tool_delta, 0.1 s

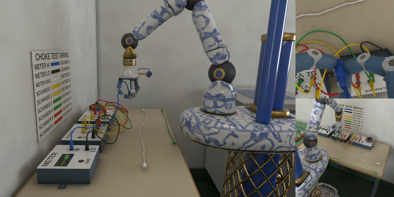R -79 218 988, 0 100 -5, -60 -4 -80, 6, tips 0 -20 131, 6 3 130, -6 3 130. Base. Camera 1210, 1 21 98, 100 -3 0

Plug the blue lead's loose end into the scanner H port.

R485550502495500493494t500509495i490495492m508495493
